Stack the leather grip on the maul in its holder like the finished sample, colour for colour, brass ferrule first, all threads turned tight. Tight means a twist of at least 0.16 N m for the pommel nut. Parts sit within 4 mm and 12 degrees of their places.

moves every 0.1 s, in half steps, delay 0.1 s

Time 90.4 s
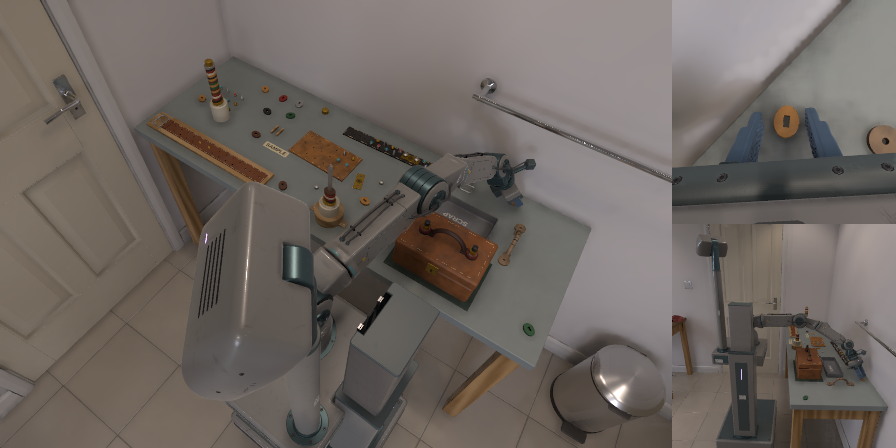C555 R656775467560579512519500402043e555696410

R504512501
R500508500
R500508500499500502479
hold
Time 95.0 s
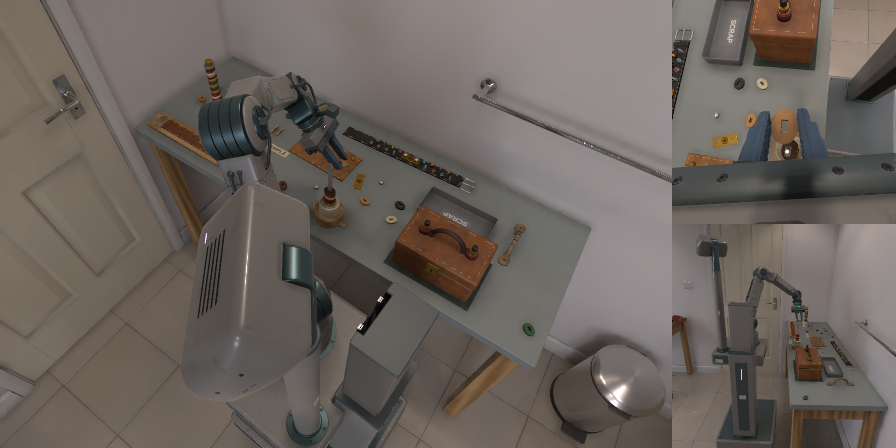C555 R510715447556579475460500408027e461627385

hold
hold
R502500499
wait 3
R486504507
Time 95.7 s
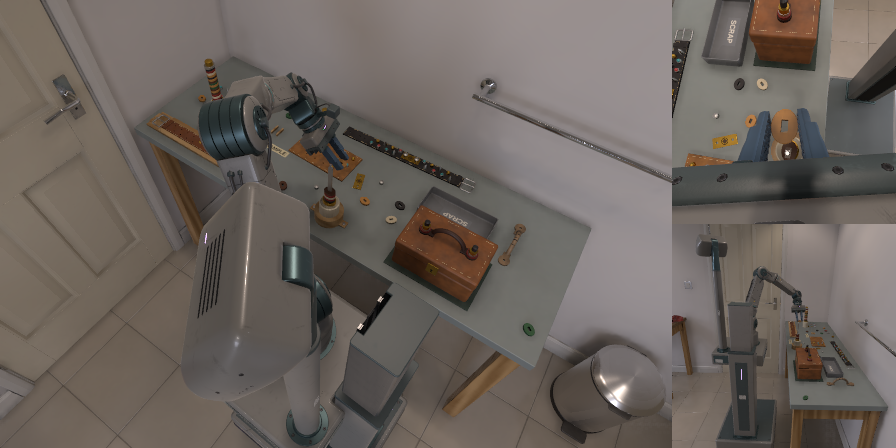C555 R511715447556579475460500408027e461627385

R474506512
R470508513500502500500
R475506508
R484504506
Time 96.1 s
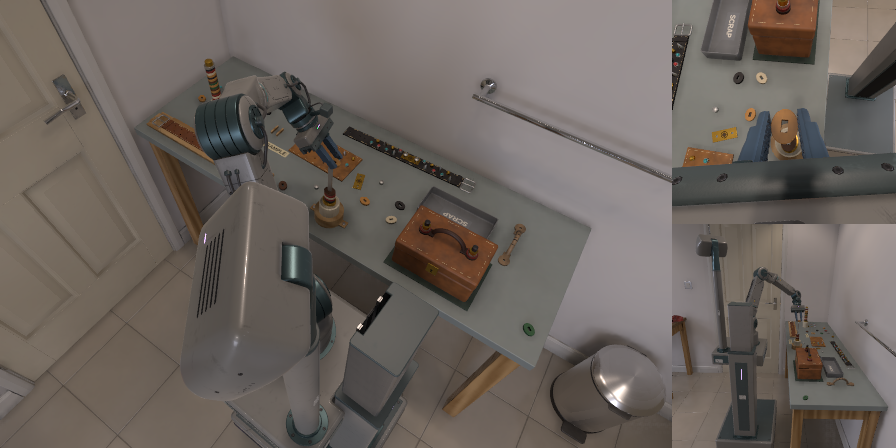C555 R506716449556579474459500409027e459628387

R491504504
R495506503
R500510500
R500512500
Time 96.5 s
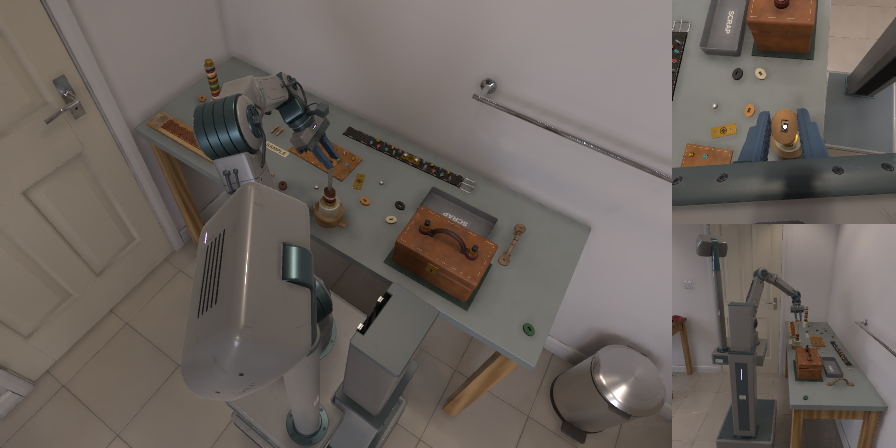C555 R504717450556579474459500409027e458629388

R500512500
hold
hold
hold
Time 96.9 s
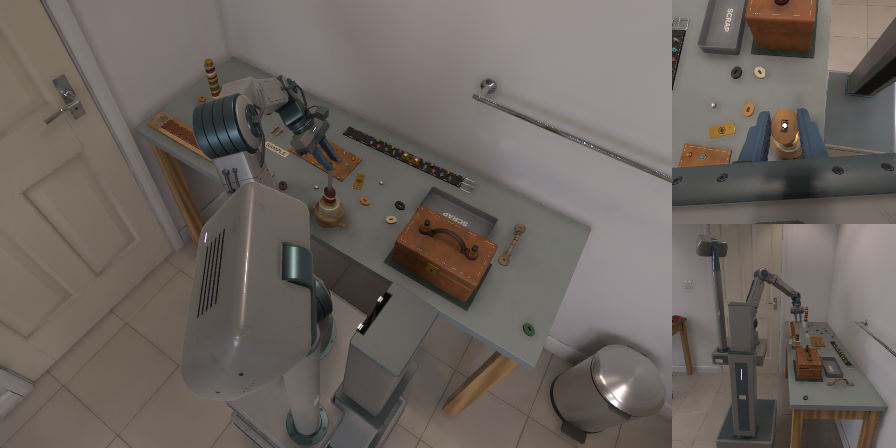C555 R504719450556579474459500409027e457630389

R500508500
R500520500
R500538500
R500550500
R500568500
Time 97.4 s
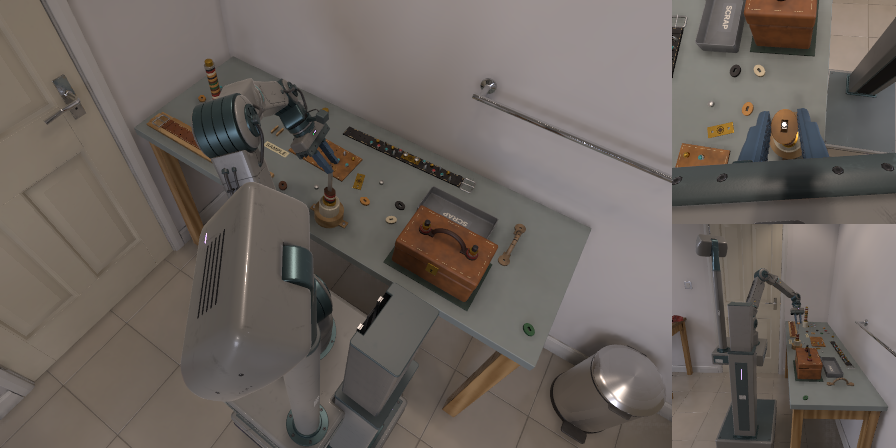C555 R504723450556579474459500409027e456631390

R500578500
R500578500e474536534
R500568500
R500550500
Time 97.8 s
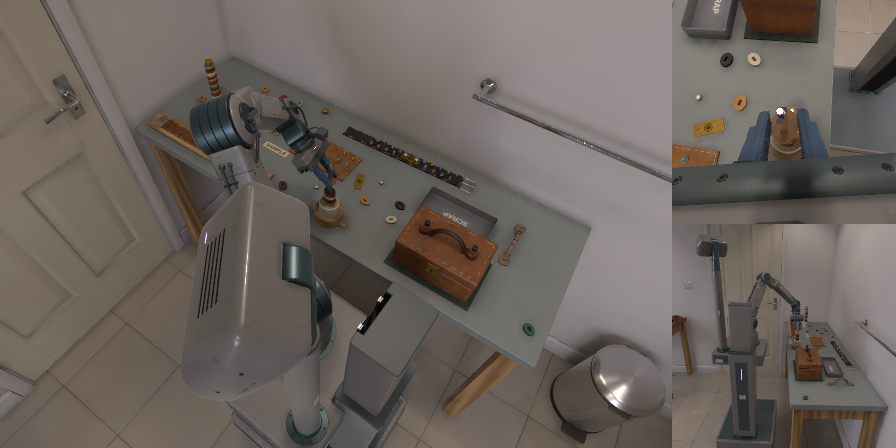C555 R504738450556579474459499409027e452638397

R500530500
R500514500
R500504500502500501516
hold
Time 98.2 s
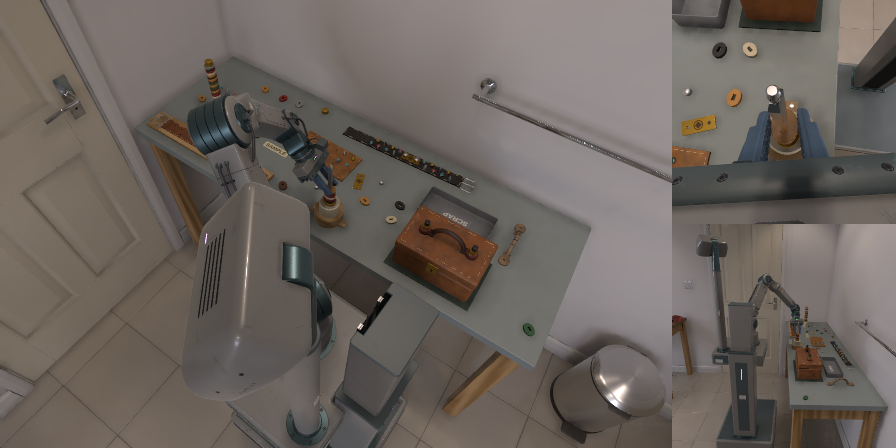C555 R504746450556579474459499409027e450642401

hold
hold
R498496501
R484478506
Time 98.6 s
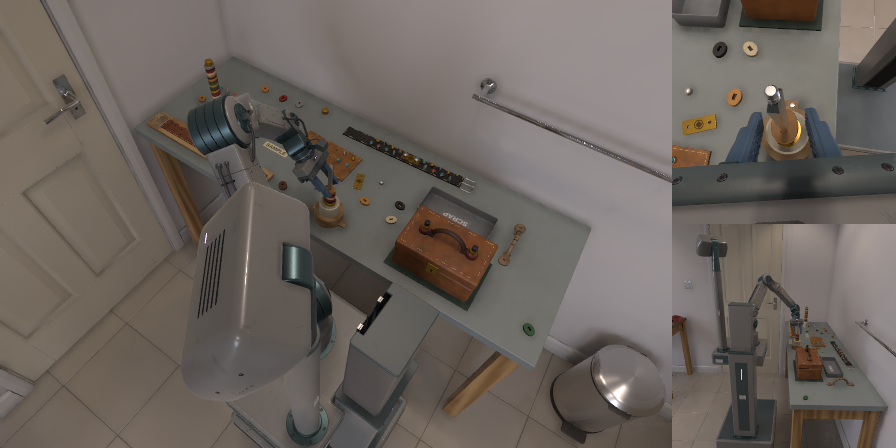C555 R504746450556579475459500409043e451641401

R467460514
R448462530501506498500
R434480544501516498500
R427518557498526499500
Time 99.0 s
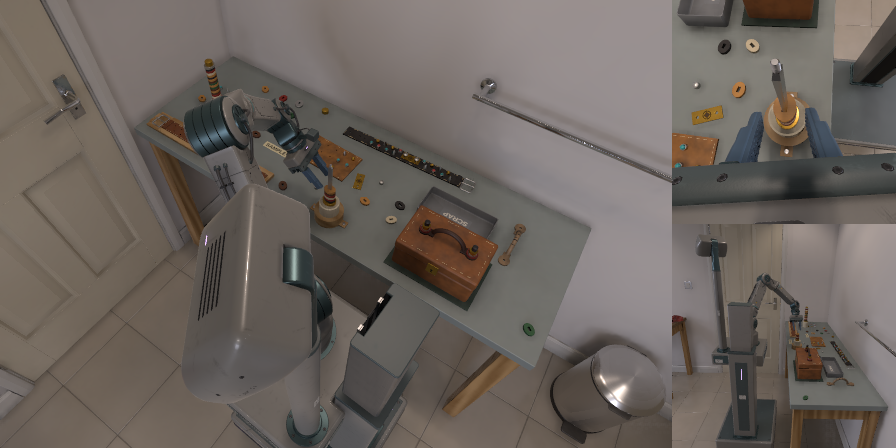C555 R497739454555579474456501410043e450640399

R427548563500532500500
R428566566500534500500
R426568565500536500500
R426570565500536500500
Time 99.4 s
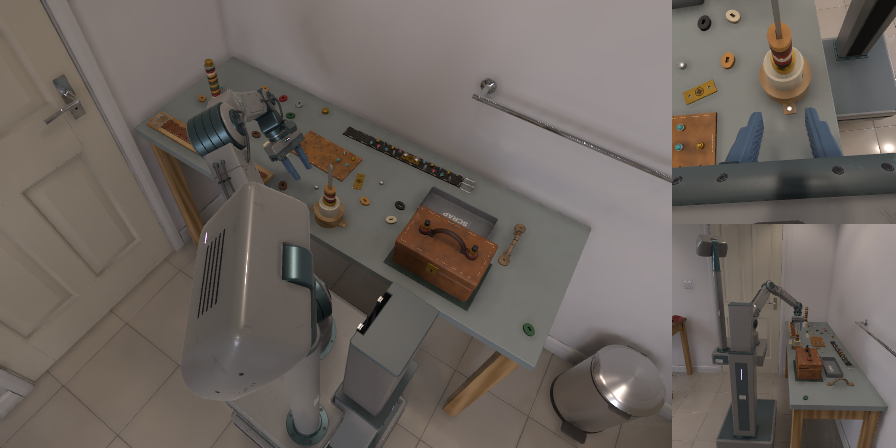C555 R481748467548579461437500422043e445655411

R428570566502536501500
R431566564502534501500
R437560557502530501500
R451546543502524501500
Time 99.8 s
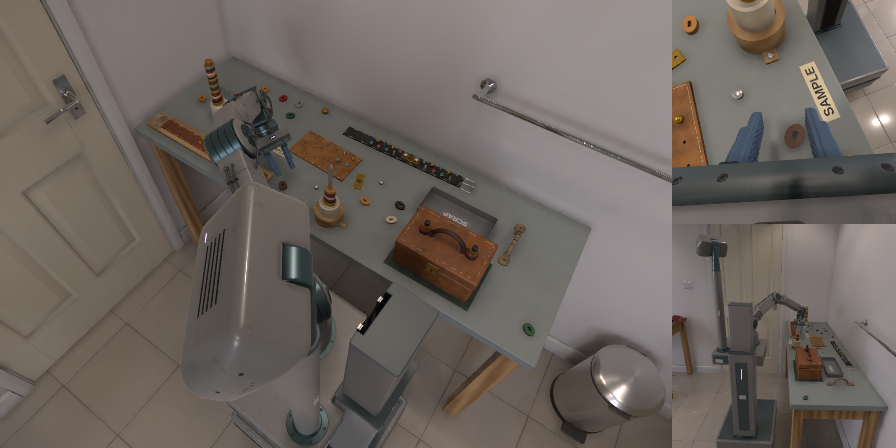C555 R467761480537578450420500440043e446679426

R468532527502516501500
R486514515
R495506505
hold
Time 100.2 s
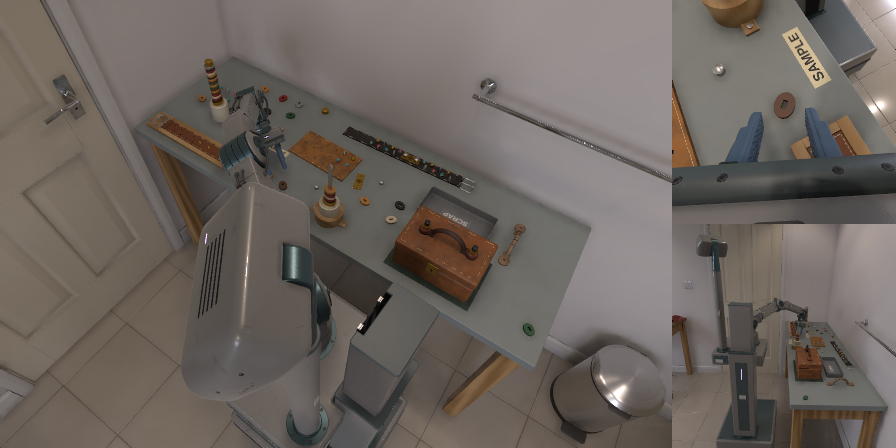C555 R461767485532579448415500448043e450694432

hold
R509516488500500500503
R519534474
R522542465
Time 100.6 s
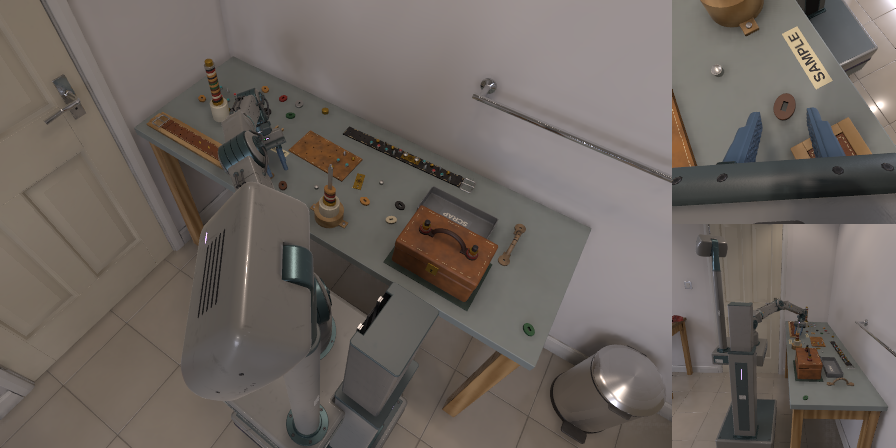C555 R462769483532579448415500448046e450693432

R519540468
R512534478e487498494
R507526489e490510499
R503516497
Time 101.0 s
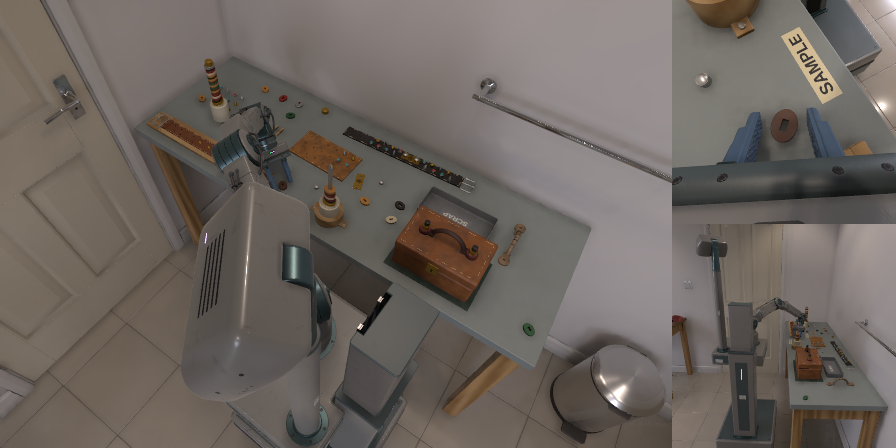C555 R466777478532579447415500448046e447691430

hold
R502506501500500500477
hold
R506506502
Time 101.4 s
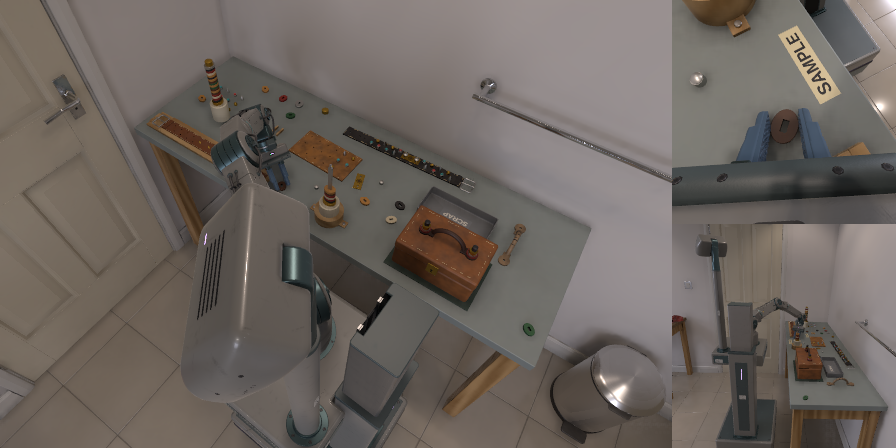C555 R465778477532579447415499448028e447691430

hold
R504506501501500498492
hold
hold
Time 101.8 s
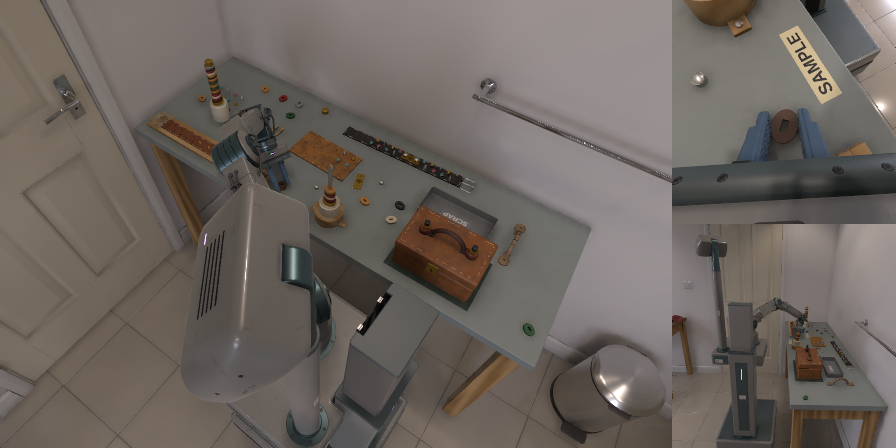C555 R465778478532579447415499448028e447692430

hold
R501482504502500499490
R500458508
R505430503500494500500
R519420491498486499500
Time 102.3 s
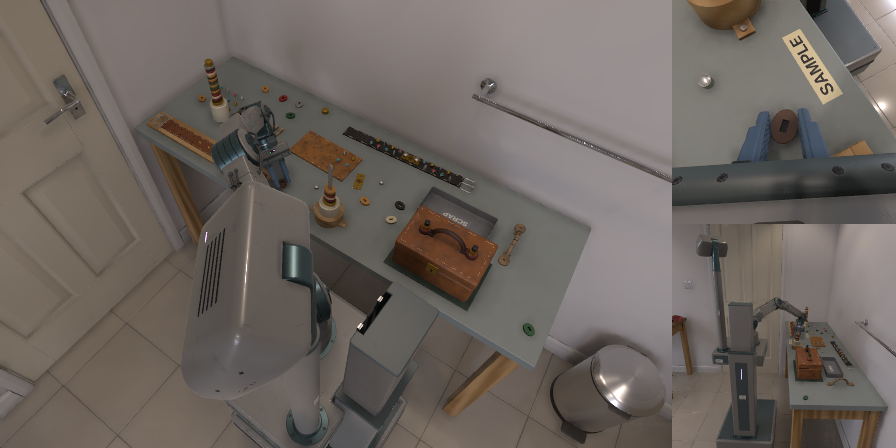C555 R466774479532579448414500448028e447689429

R535414478500478500500
R548412467500474500500
R555410465500472500500
R556412463498472499500
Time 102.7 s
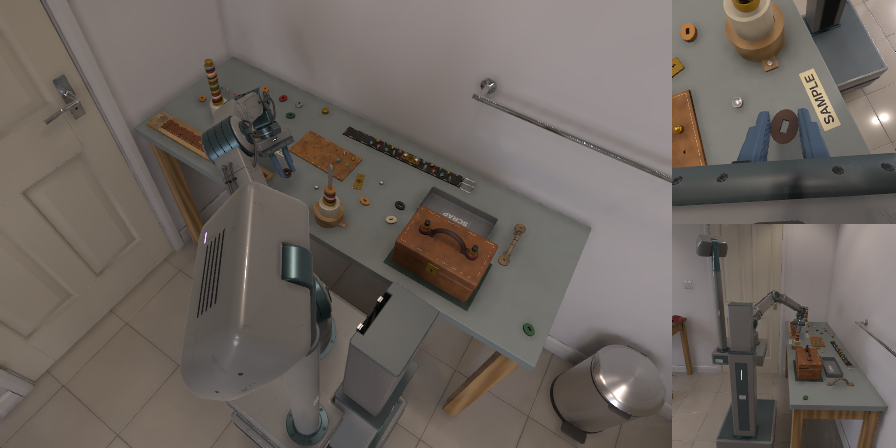C555 R472757475539579453422500437028e446673423

R556412463498472499500
R556412463498472499500
R555412465498472499500e512420439
R555414465498472499500e515424436
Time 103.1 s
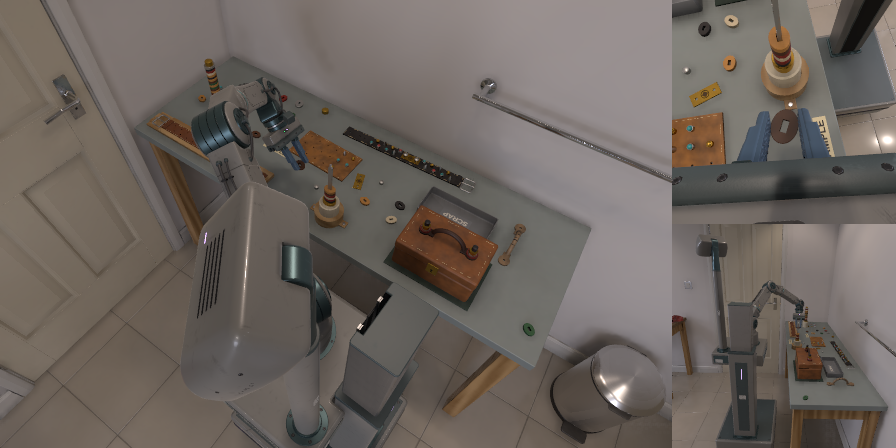C555 R483739467547579461437500422028e447653411

R555414465500472500500
R556416463500472500500
R560430462498470499500
R563448459498468499500
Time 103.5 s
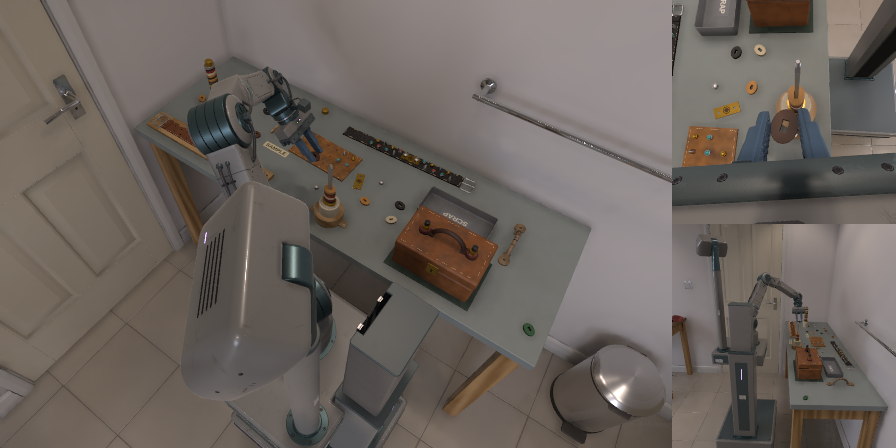C555 R495721460554579472454500411028e452637397

R563474459500466500500
R559492460500468500500
R543502470500476500500
R528502483498484499500
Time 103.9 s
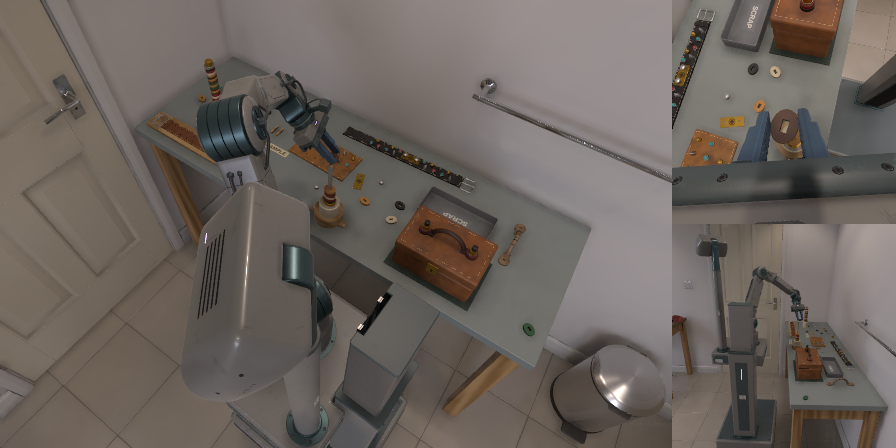C555 R507715451559579485476500403028e461626383

R515502492
hold
R500500500
hold
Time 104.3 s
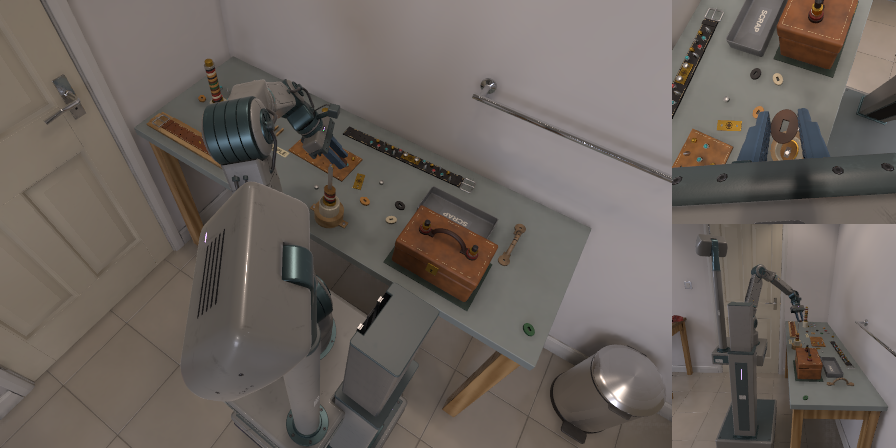C555 R511715449561579489483499402028e464624380

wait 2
R487504503
R474506503502502501500
R468506504
R474506503500502500500
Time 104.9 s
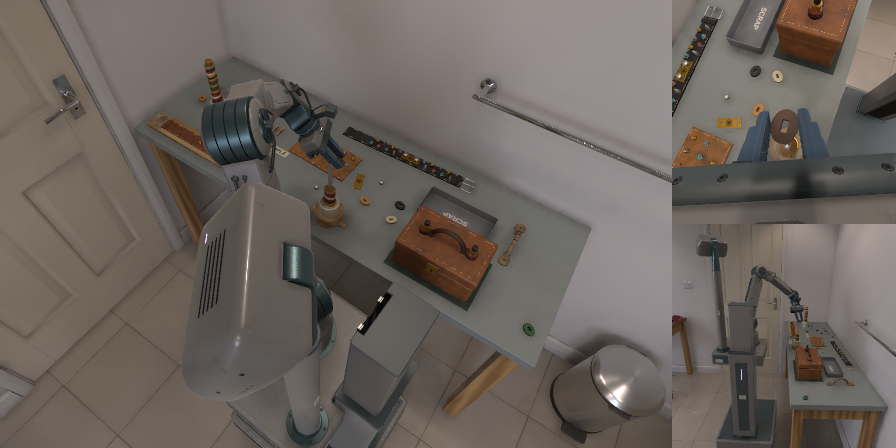C555 R509716449560579489482500402028e463624381

R482504504500502500500
R489504503
R496506501500502500500
R500510500
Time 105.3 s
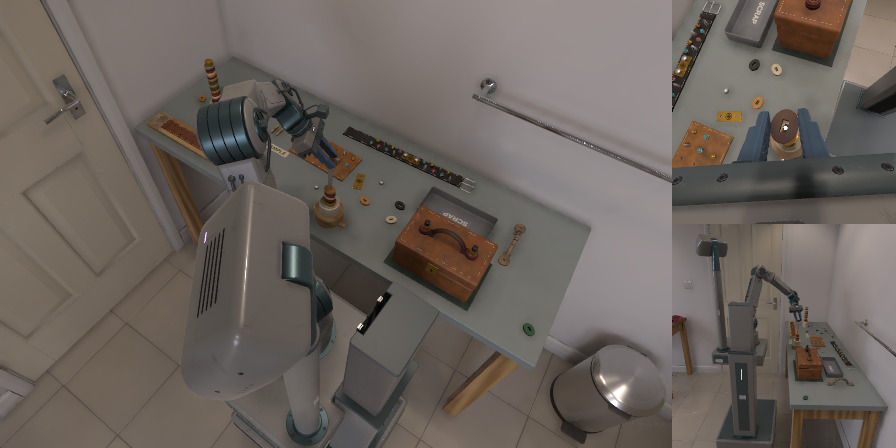C555 R505717450560579488481500402028e461625381

R500512500
R500510500
R501506498
hold
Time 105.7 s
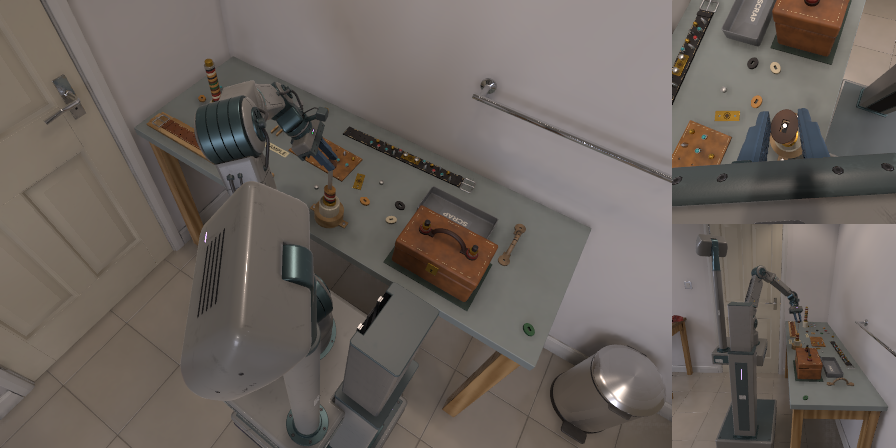C555 R504719450560579488480500402028e460626383

R500500500
hold
R500502500
R500508500
R500518500
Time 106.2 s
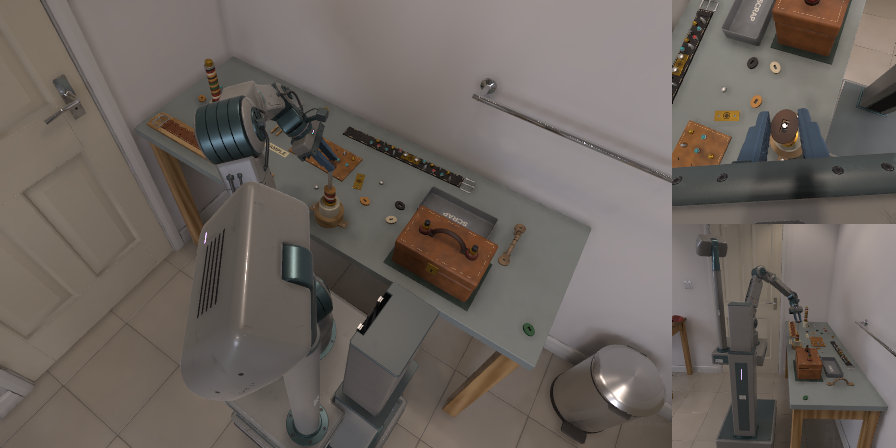C555 R504719450560579488480500402028e460626383

R500532500
R500546500
R500562500
R500574500
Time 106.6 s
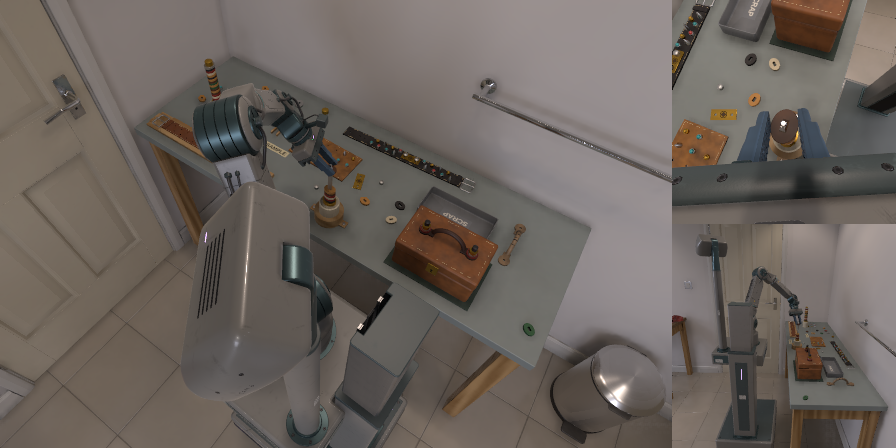C555 R504725450560579488480500402028e458628386

R500574500
R500564500
R500544500
R500528500
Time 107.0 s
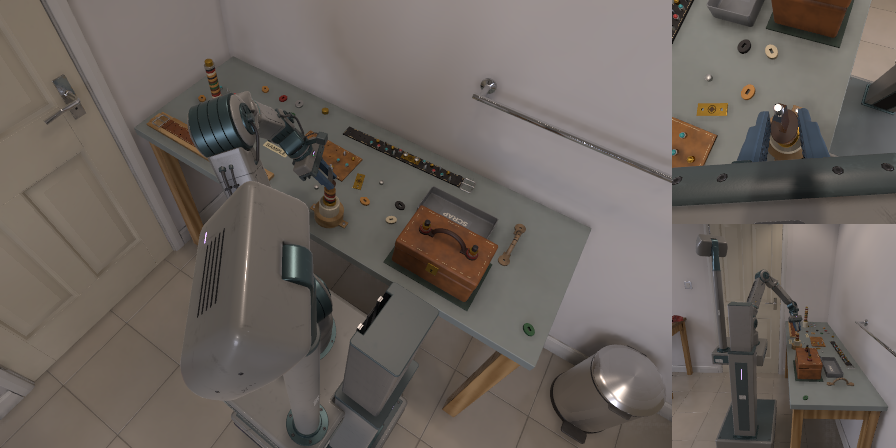C555 R504740450560579488480500402028e454634394

R500512500
R500504500500500500516
hold
hold
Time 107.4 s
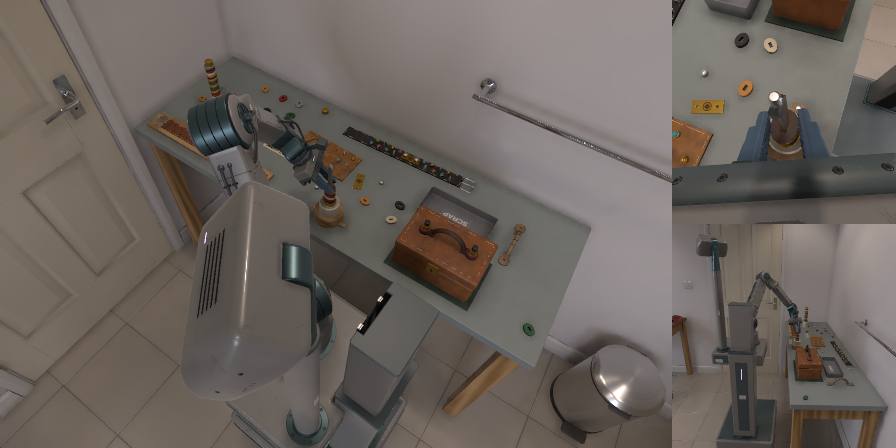C555 R504744450560579488480500402028e453636396

hold
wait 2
R482478504e494494484
R469454506
R466430501
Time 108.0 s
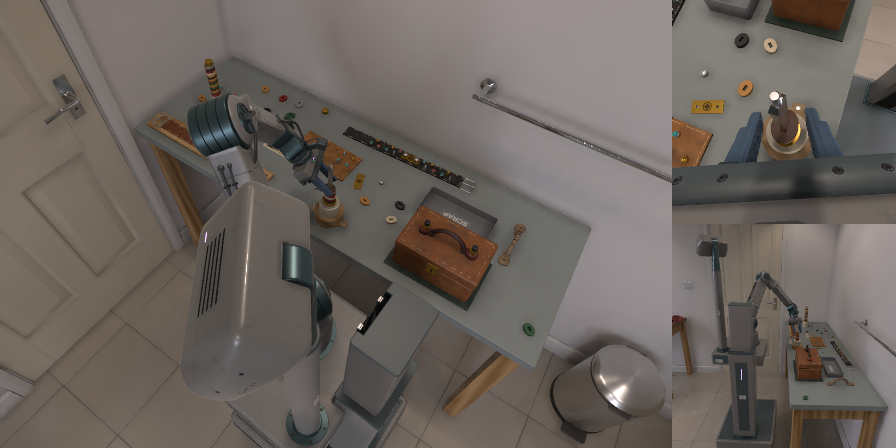C555 R504742450560579488480500402044e452636395

R483416493500504500500
R513408481500508500500
R546412469500512500500
R573434453500516500500
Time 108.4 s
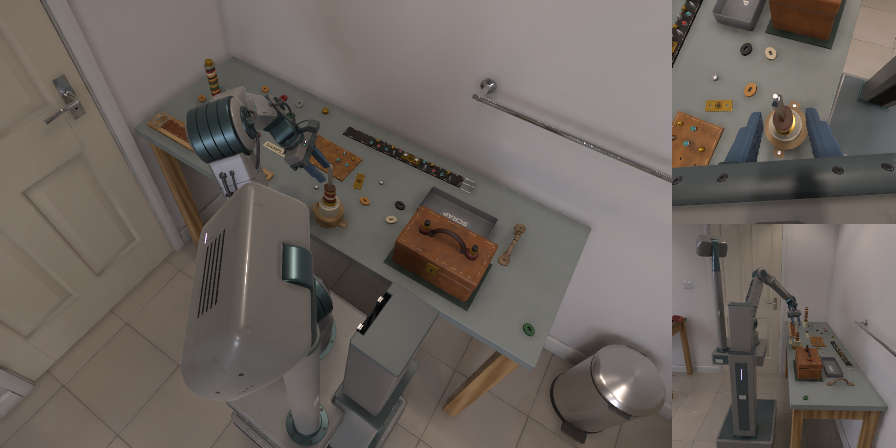C555 R500726449560579487478500402044e456629385

R589460445500518500500
R595488441498520499500
R598504437498520499500
R598512437500520500500
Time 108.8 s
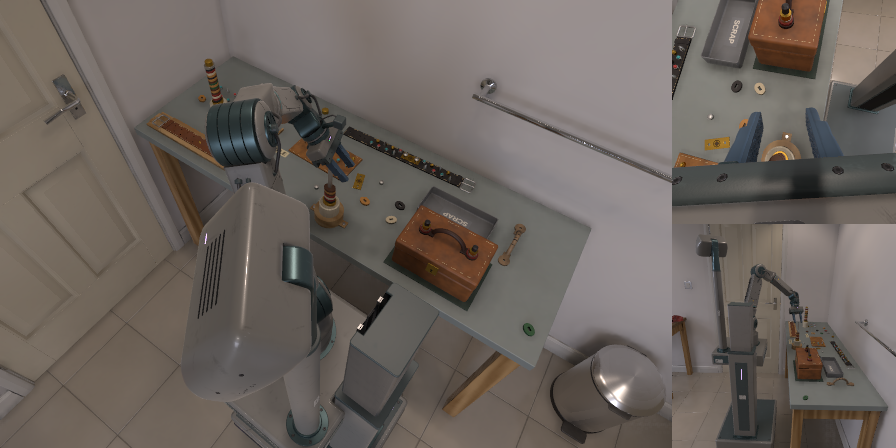C555 R517716439558579479466500406044e467623378

R598514437500520500500
R598514437500520500500
R598512437501520498500e521502516
R598512437501520498500
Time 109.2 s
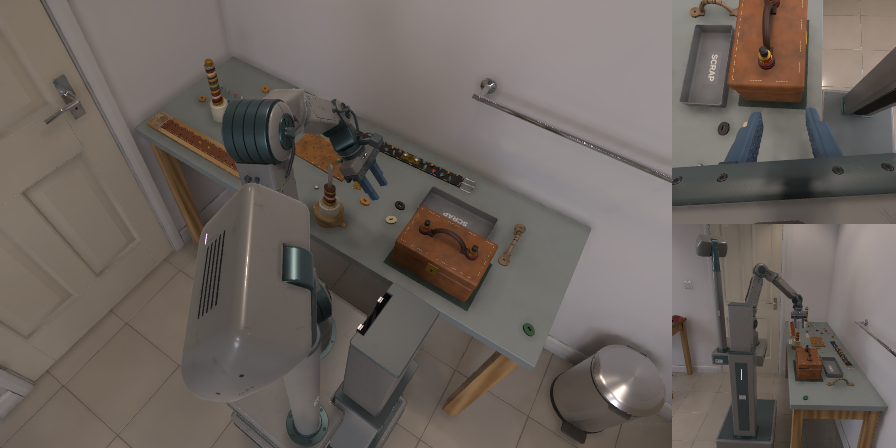C555 R537719426554579471453500412044e473621378

R597512439500520500500
R597512439500520500500
R597512439500520500500
R595512439498520499500
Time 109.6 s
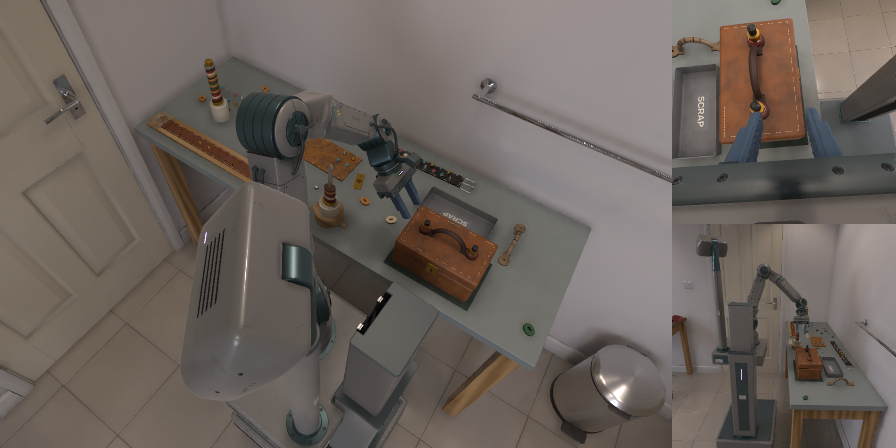C555 R558722413549579464441500419044e479623383

R597512439498520499500
R597512439501520498500
R598514437501520498500
R597518441501520498500
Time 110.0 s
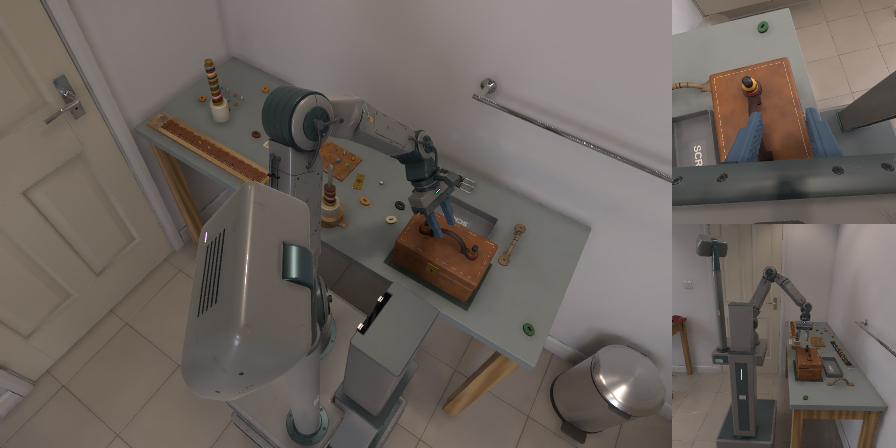C555 R578725400543579456429500429044e488627392

R594526443500518500500
R592532442500518500500
R590540442500518500500e583548537
R587548445501518498500
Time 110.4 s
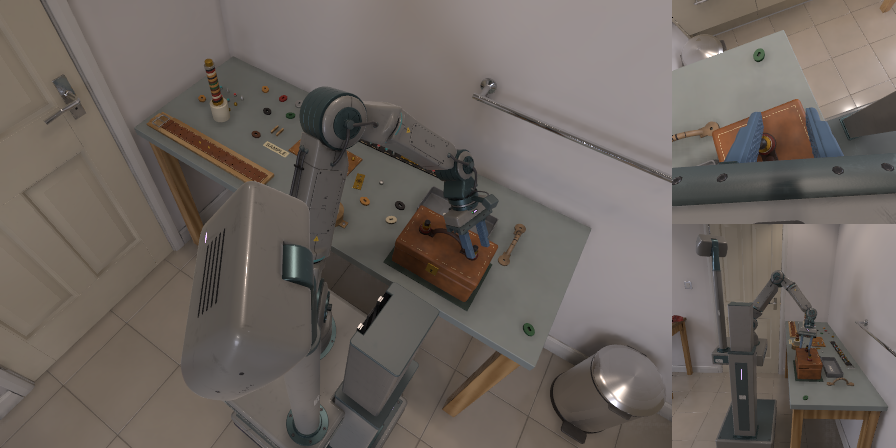C555 R597730387537579451420500440044e504634400

R584556448501516498500
R580562449500516500500
R577570452500516500500
R572578457500514500500
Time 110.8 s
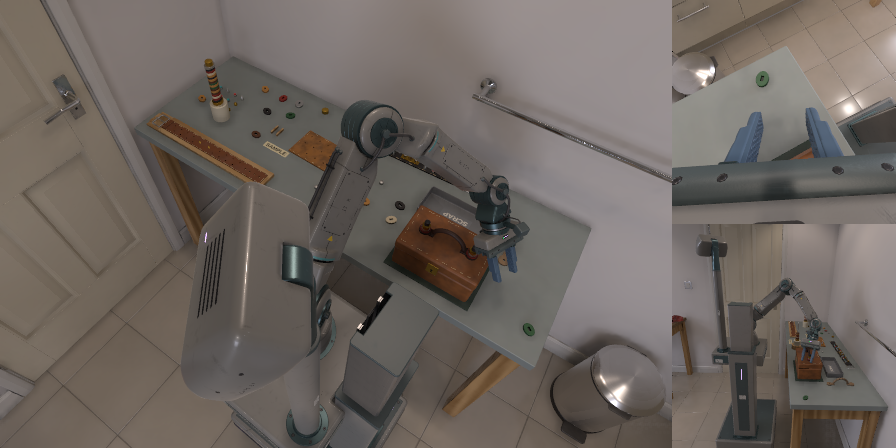C555 R615741376530579447413500450044e523646405

R567580460501512498500
R562580461501512498500
R557576466501512498500
R544560475500508500500
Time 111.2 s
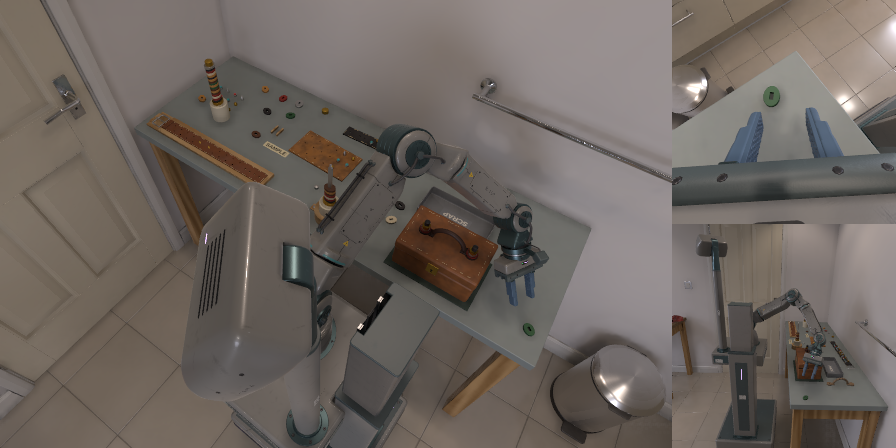C555 R629758367525579444409500459044e541661406

R529540483500504500500
R513518491
hold
hold
